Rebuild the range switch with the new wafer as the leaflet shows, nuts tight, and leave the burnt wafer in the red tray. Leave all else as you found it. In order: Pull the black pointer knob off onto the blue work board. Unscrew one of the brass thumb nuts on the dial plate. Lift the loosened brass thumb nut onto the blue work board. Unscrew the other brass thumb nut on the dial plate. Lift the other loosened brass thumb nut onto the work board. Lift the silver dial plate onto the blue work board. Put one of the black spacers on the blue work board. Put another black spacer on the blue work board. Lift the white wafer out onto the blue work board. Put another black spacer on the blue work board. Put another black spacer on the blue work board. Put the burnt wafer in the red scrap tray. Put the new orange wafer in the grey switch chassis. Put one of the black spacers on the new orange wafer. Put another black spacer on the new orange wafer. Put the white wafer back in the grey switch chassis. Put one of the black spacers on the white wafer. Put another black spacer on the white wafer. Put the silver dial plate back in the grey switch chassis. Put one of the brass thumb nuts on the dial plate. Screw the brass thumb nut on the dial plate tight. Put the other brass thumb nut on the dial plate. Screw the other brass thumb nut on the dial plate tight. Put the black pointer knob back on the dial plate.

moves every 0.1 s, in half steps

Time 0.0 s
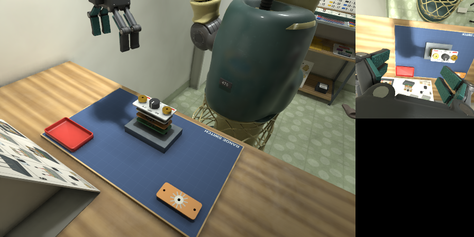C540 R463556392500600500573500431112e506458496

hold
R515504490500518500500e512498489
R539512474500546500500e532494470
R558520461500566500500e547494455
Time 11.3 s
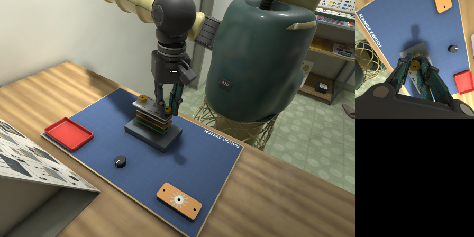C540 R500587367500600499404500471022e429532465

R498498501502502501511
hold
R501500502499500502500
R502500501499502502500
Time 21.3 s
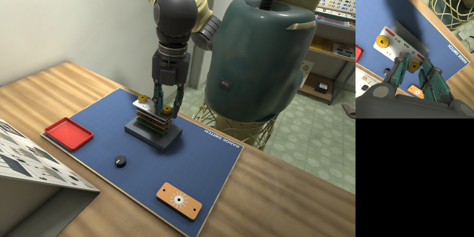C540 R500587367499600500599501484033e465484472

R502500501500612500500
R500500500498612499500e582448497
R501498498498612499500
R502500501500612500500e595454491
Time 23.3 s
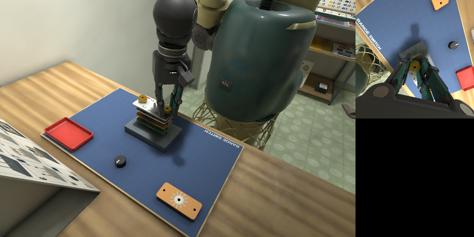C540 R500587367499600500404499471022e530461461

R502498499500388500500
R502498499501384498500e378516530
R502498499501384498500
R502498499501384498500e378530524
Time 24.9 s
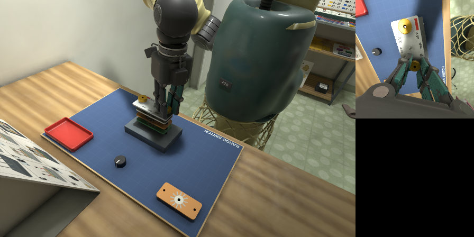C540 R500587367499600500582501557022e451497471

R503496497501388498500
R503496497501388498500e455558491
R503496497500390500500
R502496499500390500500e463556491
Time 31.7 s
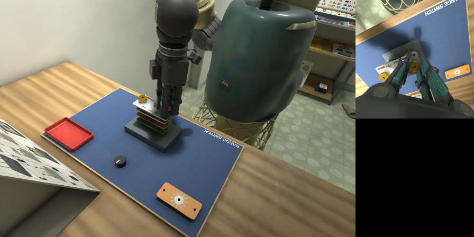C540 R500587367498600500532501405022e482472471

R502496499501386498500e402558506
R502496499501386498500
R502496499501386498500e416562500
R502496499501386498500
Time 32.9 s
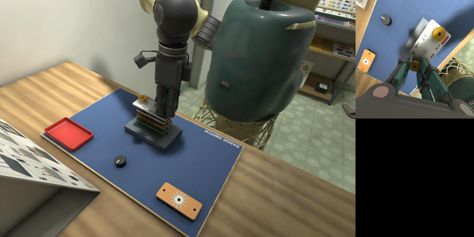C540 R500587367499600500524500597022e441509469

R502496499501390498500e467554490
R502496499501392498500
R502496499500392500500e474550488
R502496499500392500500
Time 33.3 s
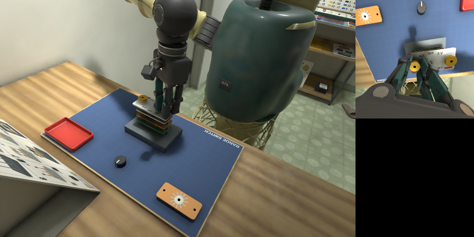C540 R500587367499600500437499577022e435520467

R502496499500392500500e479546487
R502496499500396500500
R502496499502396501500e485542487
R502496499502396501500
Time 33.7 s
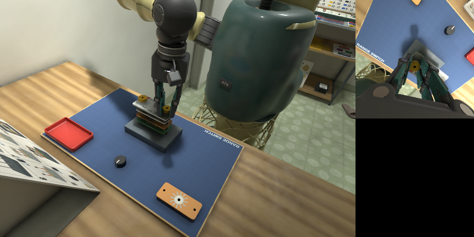C540 R500587367499600500400499508022e430530465

R502494499500420500500e491530489
R502492499500462500500
R500496500
hold
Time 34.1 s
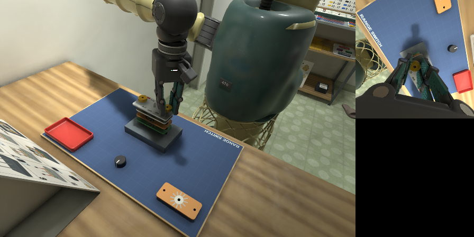C540 R500586366500600500404500471022e429534463

R502498501
hold
hold
R499480496500512500500
R497464491500530500500
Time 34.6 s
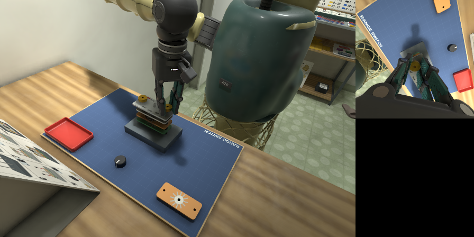C540 R500584366500600500403500475022e430532463

R488466471500562500500e518466495
R479480452500592500500e520468487
R472492441498604499500e527466479
R472498441498604501500e527466479
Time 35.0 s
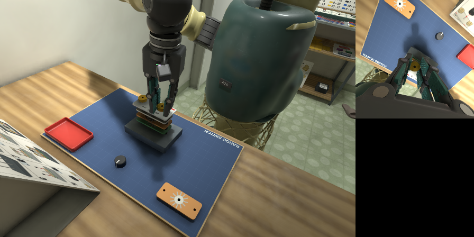C540 R497580359500600501404500526022e435525461

R473498442498606501500e530468476
R472504440498606499500e531470472
R473516442500608500500e532474470
R474526446500608500500e530478469
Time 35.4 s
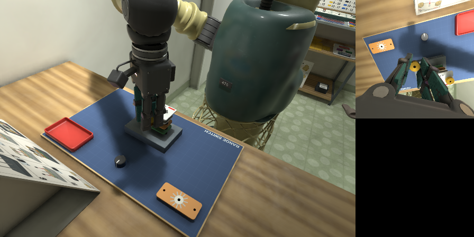C540 R489581344500600501462499593022e441519454

R478540454498606501500e527482473
R484550462498606501500e524484476
R488558471498608501500e523486478
R490562478498608499500e523486480
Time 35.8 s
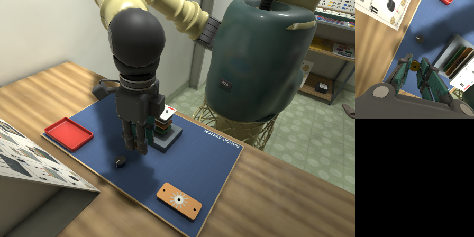C540 R486590336499600500532500595022e447515448

R493564488498606499500e522486482
R498564493500604500500e524484482
R499566496500592500500e522488482
R501562498500572500500e516494482
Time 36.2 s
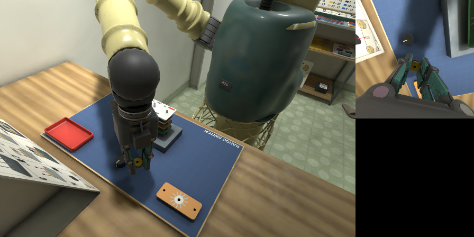C540 R484606334499600500593501536022e452512444

R500550500500542500500e508502486
R500532500498514499500e500506492
R502516501e499506498
R502504501500500500500e500502500
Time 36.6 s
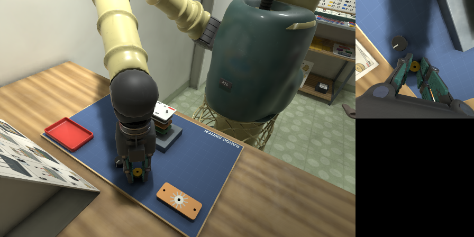C540 R484614333499600500598501518022e453513442

Re500502500
R500498500
R500500500500500500514
R500500500500500500511
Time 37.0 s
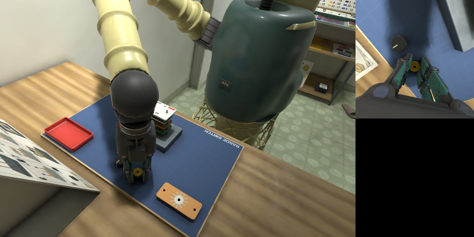C540 R484614334499600500598501518028e453513442

hold
hold
R500494500500502500500
R500468500500516500500
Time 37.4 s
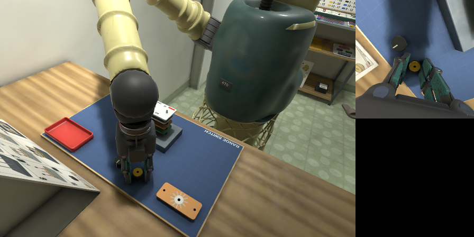C540 R484614334499600500599501517033e453513442

R502440501500534500500
R503426503500564500500e532446518
R500428506500592500511e544436519
R498428512500604500500e553430524
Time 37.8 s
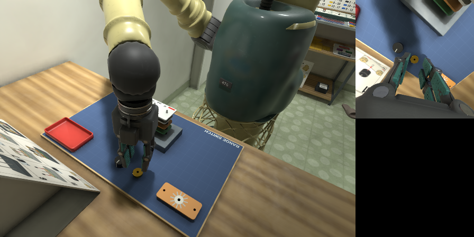C540 R484600334499600500596501471035e460502445

R501428519500606500500e556428529
R500432529500606500500e559428534
R499440539501606498500e563428540
R498452549501606498500e565428547
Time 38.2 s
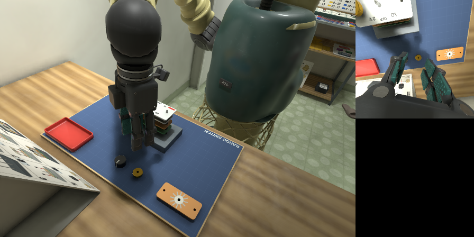C540 R484585340499600500545500411044e473486453

R499464560500606500500e567432549
R497480566500606500500e571436550
R497492572501606498500e576442546
R497498572502604499500e582446541
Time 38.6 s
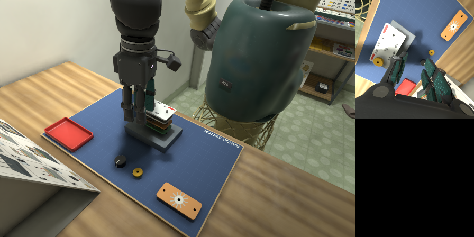C540 R483580355500600499465499406044e489471464

R498498570502604501500e588452535
R495500572502606501500e597454533
R498502570500604500500e599462525
R498508564500596500500e594470513
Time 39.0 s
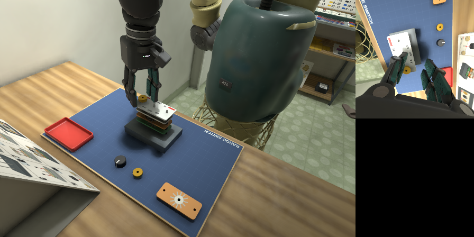C540 R483580371500600499409499460044e509462471

R497514551502584501500e581480501
R498510529502550501500e549492496
R500504508e517498499
Re502500499
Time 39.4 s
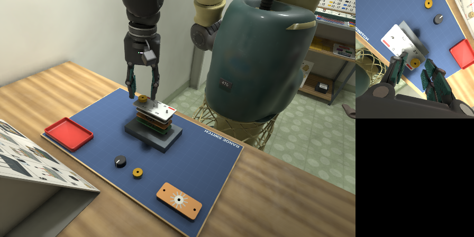C540 R482582378499600500400499499044e520459472

R500500500500500500500
R500502500500500500489
R500514500
R498528501
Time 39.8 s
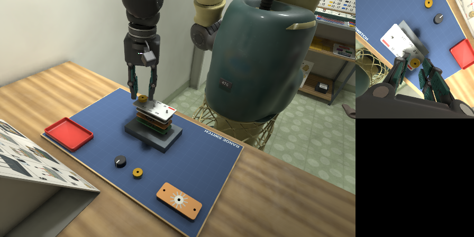C540 R482583378499600500400499499033e520459471

R498526501502500499500
R500516500502500499467
R500506500500500500500
R500502500
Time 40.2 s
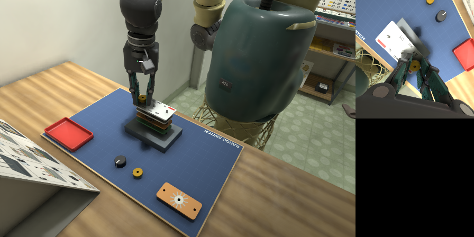C540 R482587378500600501400500499022e519460469

hold
R500502500500492500500
R500502500500452500500e453504519
R502502501500408500500
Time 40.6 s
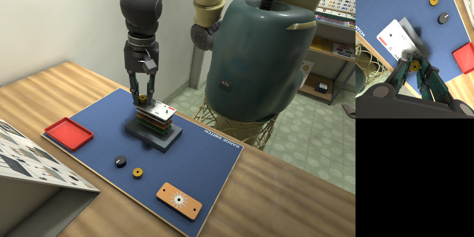C540 R482587378500600501400500492022e515460470

R502502501500388500500e391518543
R502502501499384498500
R502500501499384498500e382534540
R502500501501384498500
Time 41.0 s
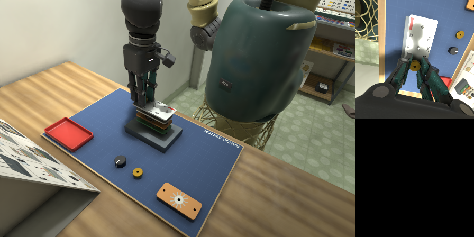C540 R482587378499600501439500421022e492465479

R502500501501386498500e391546530
R502500501501386498500
R502500501501386498500e399558522
R502500501501384498500
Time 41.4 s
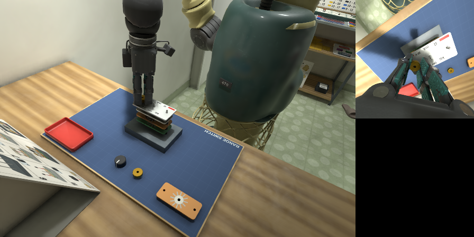C540 R482587378498600500530501405022e471475485

R502500501501384498500e411562513
R502500501502386499500
R500498500502386499500e425564507
R500498500501386498500
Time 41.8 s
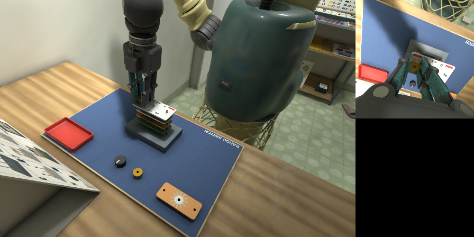C540 R482587378499600501588502452022e454488487

R500498500501384498500e436564504
R502498501500386500500
R500498500501388498500e449556502
R500498500501392498500e452556498
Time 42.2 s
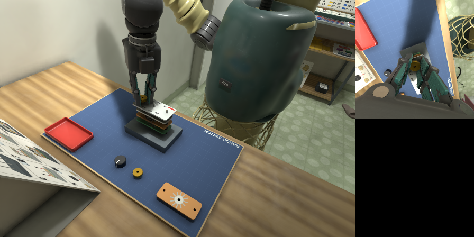C540 R482588378499600500593501536022e443501487

R500498500500394500500
R500498500500392500500e463552497
R500498500500392500500
R500498500500392500500e470548495
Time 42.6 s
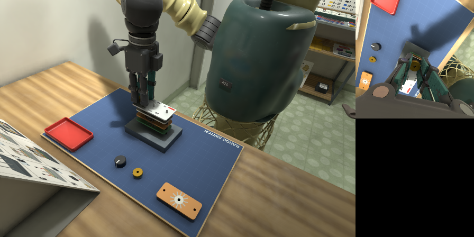C540 R482588378499600500527500596022e435511487

R500498500500392500500
R500498500500392500500e475544493
R500498500502392501500
R500498500502394501500e479540492
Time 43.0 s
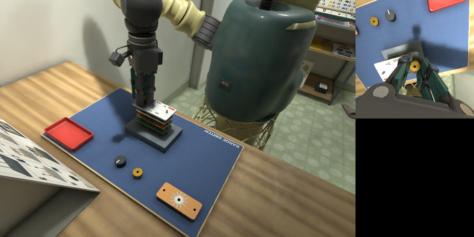C540 R482588378499600500457500590022e429521485

R500498500500396500500
R500498500500398500500e484536491
R500498500500398500500
R500498500500398500500e486536492
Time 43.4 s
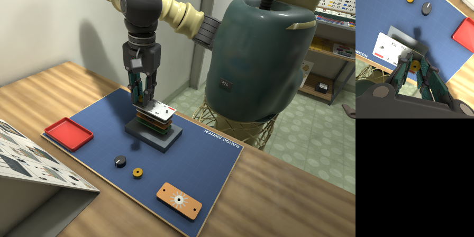C540 R482587378500600500405500532022e425529484

R500498500500404500500
R500498500500440500500
hold
hold
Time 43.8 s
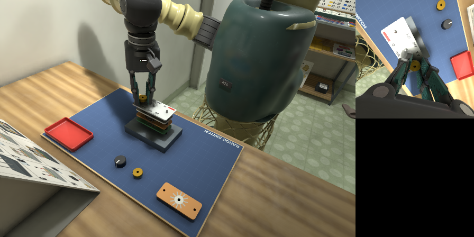C540 R482587378500600500403500477022e424533483

hold
hold
R500498500500500500514
R500498500500500500511
hold
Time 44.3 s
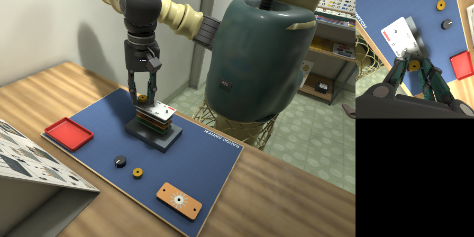C540 R482587378500600500403500476033e424533483

R502500501
R502500501502524501500e502496499
R502500501500566500500
R502500499500594500500e510470507
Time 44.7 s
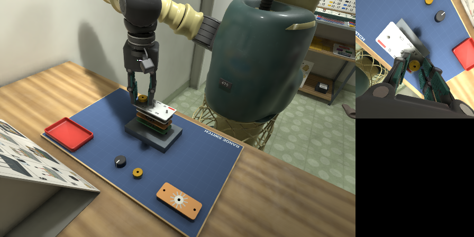C540 R482587378500600500400500509033e425531483

R502498501500602500500
R501500498500602500500e515466506
R500500500500604500500
R500500500500604500500e519464508
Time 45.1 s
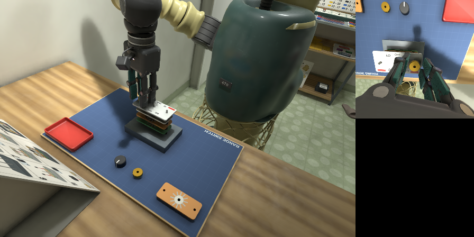C540 R482588378500600501437499577033e428523485

R502498501500604500500
R500498500500606500500e521460508
R500498500500606500500e521462506
R500500500500608500500
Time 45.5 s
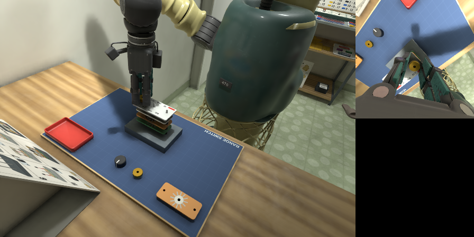C540 R482588378500600500513500599033e433515486

R502500501499608502500e527456506
R502498501499608502500
R500500500500608500500e534454504
R501498498500608500500
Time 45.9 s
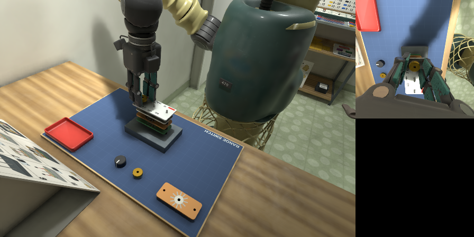C540 R482588378499600501581500558033e439505487

R502498499500610500500e539450503
R502498501500612500500
R500500500500612500500e549446502
R500498500500612500500
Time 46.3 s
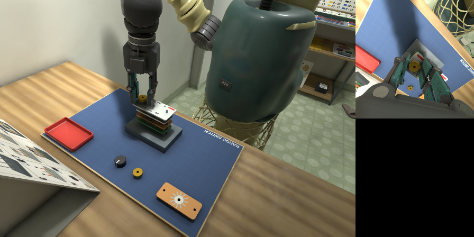C540 R482588378500600501597500477033e449493487

R500498500500614500500e559444497
R502498501499614502500
R500500500499612502500e572444490
R502500499500612500500
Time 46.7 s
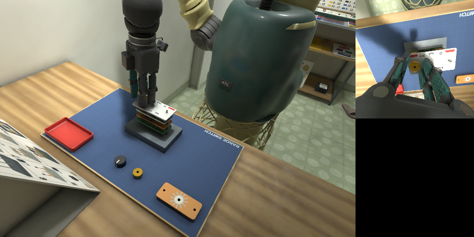C540 R482587378499600501545501411033e464480486

R501500498500614500500e582446485
R500498500500614500500
R500498500500612500500e594452480
R500500500499614502500e597456475
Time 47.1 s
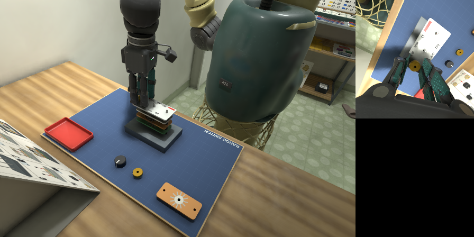C540 R482587378500600501461501408033e484469482

R500500500499612502500
R502500501500612500500e606468467
R502500501500612500500e605476464
R500500500500612500500
